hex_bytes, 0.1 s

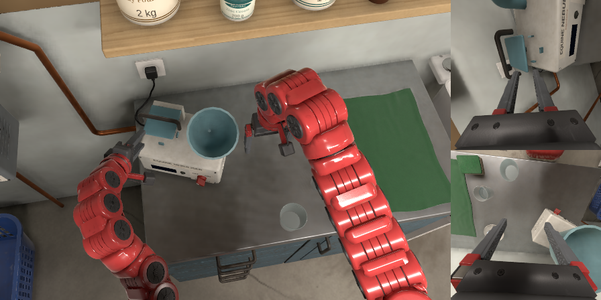R 102 811 377, 0 100 0, -99 0 -17, 80. L -223 896 434, 17 61 77, -18 79 -58, 29. Camera 1980, 0 91 41, 100 0 0

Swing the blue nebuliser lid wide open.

8008018008008007FF00080780E81281A7EA7F8A33
